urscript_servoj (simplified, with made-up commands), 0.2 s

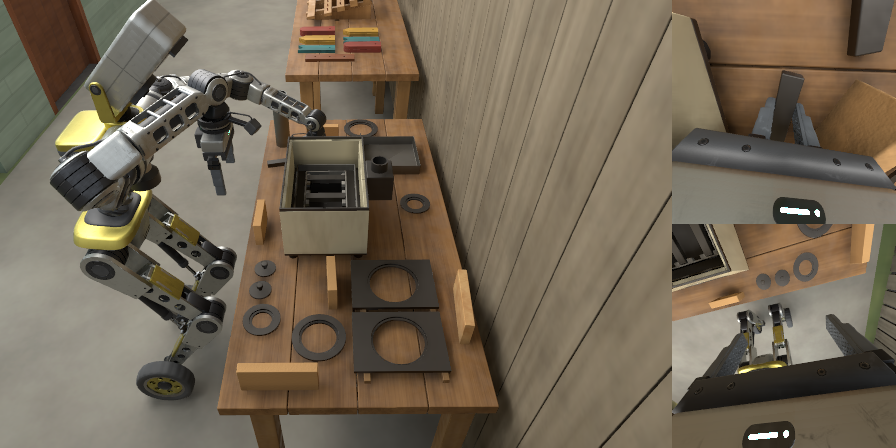R joints 153 49 -118 108 -47 100 -128, 337 -222 420, 0 0 -100, 0 -100 0, 110. L joints 71 47 -89 69 -97 73 12, 516 337 17, 0 0 -100, 19 98 0, 26. Torso joints 309. Base. Camera 590 -1090 1065, 0 73 -68, 100 0 -1
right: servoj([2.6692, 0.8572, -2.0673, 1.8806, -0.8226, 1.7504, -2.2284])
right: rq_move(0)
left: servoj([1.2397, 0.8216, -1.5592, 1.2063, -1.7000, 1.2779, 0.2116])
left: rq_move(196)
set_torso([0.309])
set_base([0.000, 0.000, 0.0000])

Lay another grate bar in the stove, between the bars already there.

right: servoj([2.6707, 0.8596, -2.0673, 1.8830, -0.8227, 1.7507, -2.2278])
left: servoj([1.2687, 0.8428, -1.5505, 1.2444, -1.6952, 1.3134, 0.2245])
left: rq_move(255)
set_base([0.000, 0.000, -0.0002])
